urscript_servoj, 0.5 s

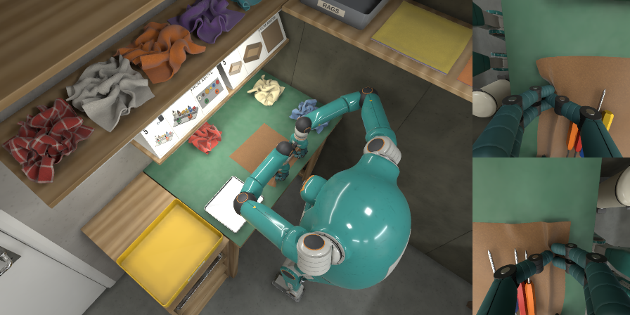R joints 56 72 -64 121 -107 78 62, 353 -264 14, -2 0 -100, -100 -1 2, 0, tips 0 -6 140, 12 8 143, -12 9 143. L joints 77 11 -72 88 -114 91 91, 351 -103 16, 0 0 -100, 100 0 0, 0, tips 0 0 141, 12 -3 144, -12 -4 144. Torso joints 478. Base. Camera 65 607 1422, 31 -41 -86, -78 -62 1
servoj([0.9707, 1.2496, -1.1171, 2.1168, -1.8668, 1.3680, 1.0801]) # right
rq_move(255) # right
set_thumb([0.000, -0.006, 0.140]) # right
set_index([0.012, 0.008, 0.143]) # right
set_middle([-0.012, 0.009, 0.143]) # right
servoj([1.3430, 0.1861, -1.2634, 1.5429, -1.9868, 1.5909, 1.5823]) # left
rq_move(255) # left
set_thumb([0.000, 0.000, 0.141]) # left
set_index([0.012, -0.003, 0.144]) # left
set_middle([-0.012, -0.004, 0.144]) # left
set_torso([0.478])
set_base([0.000, 0.000, 0.0000])

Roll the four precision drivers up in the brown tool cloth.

servoj([0.9634, 1.2457, -1.1209, 2.1099, -1.8746, 1.3614, 1.0760]) # right
rq_move(247) # right
set_thumb([0.000, -0.010, 0.144]) # right
set_index([0.012, 0.010, 0.145]) # right
set_middle([-0.012, 0.011, 0.146]) # right
servoj([1.3429, 0.1849, -1.2637, 1.5396, -1.9869, 1.5898, 1.5803]) # left
set_thumb([0.000, -0.010, 0.135]) # left
set_index([0.012, 0.007, 0.139]) # left
set_middle([-0.012, 0.007, 0.139]) # left
set_base([0.000, 0.000, -0.0001])
